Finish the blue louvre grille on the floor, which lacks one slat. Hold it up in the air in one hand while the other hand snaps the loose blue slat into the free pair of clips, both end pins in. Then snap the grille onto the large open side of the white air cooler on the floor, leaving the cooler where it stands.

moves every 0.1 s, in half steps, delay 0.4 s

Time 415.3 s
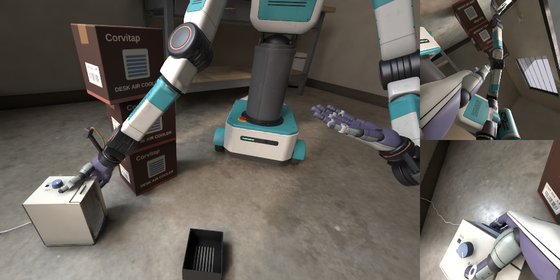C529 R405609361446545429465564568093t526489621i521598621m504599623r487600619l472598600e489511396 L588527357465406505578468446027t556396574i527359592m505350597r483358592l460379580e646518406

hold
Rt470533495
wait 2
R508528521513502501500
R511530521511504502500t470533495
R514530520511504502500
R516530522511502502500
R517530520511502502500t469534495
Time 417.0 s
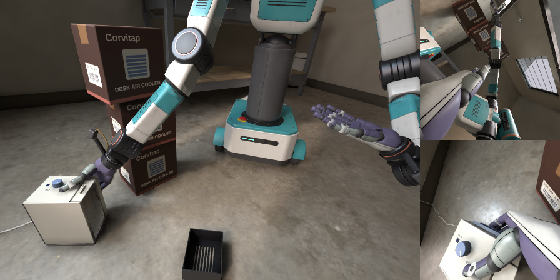C529 R406609361442542430466566567093t529490621i521598621m504599623r488601619l472598600e491513399 L588527357465406505578468446027t556396574i527359592m505350597r483358592l460379580e646518406

R514528502502500491500t469534495r497494502
R516526500501502493500t469534494m499497501r497493502
R517526496501502493500m498496501
R517526493499500492500m498495501r496491502
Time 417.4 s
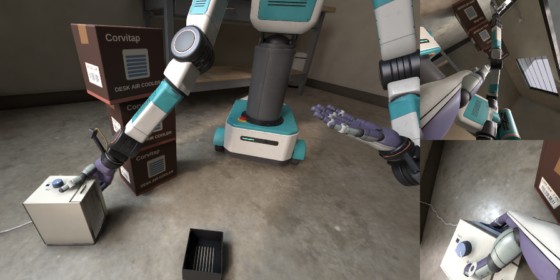C529 R406609361442541430468568566093t528491622i521598621m505601622r489603618l472598600e490513398 L588527357465406505578468446027t556396574i527359592m505350597r483358592l460379580e646518406

R518526492498500490500t471535494m498494501r496490502
R518526489498502490500m497493501r495489503
R518524486497502492500m497492501r495487503
R519524485495500490500r495486503
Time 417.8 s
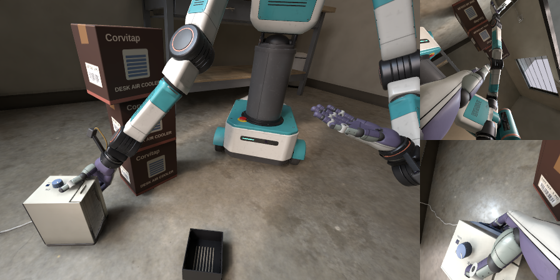C529 R406609361442541429471571564093t525490622i521598621m505602623r490604618l472598600e489511397 L588527357465406505578468446027t556396574i527359592m505350597r483358592l460379580e646518406

R519524482495500490500m496491501r494485503l500499501
Rm496490501r494484504
R520524483495500493500t476536494m495489501r494483504l499498501
Rr494481504
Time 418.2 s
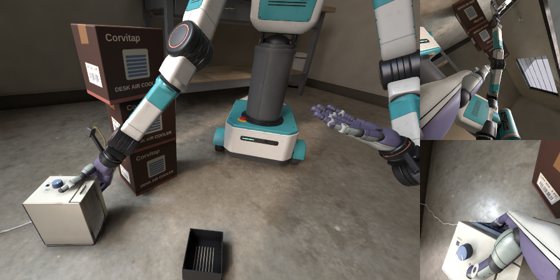C529 R406609361442540429474573563093t522490622i521598621m506603623r491605618l472598600e488510395 L588527357465406505578468446027t556396574i527359592m505350597r483358592l460379580e646518406

R520522483m495488501r494480504
Rm495488501r493479504
R519522485497498495500t478537494m495487501r493478504l500497501
Rt478537494r493477504l500497502
